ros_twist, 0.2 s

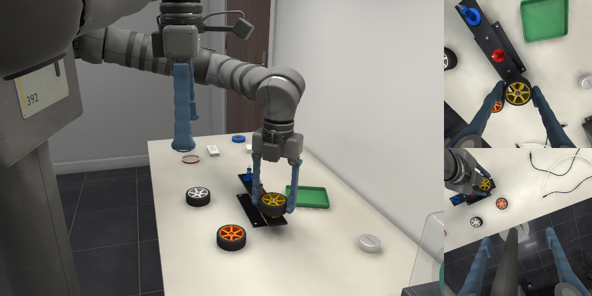R 400 -115 298, 0 0 -100, 7 -100 0, 124. L 568 21 78, 0 0 -100, 91 -41 0, 63. Camera 486 -660 491, -5 92 -39, 100 5 0

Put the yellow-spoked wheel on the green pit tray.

right_twist: {linear: {x: 0.000, y: 0.000, z: 0.000}, angular: {x: 0.00, y: 0.00, z: 0.00}}
right_gripper: {position: 0.124}
left_twist: {linear: {x: 0.000, y: 0.000, z: 0.024}, angular: {x: 0.00, y: 0.00, z: 0.00}}
left_gripper: {position: 0.054}
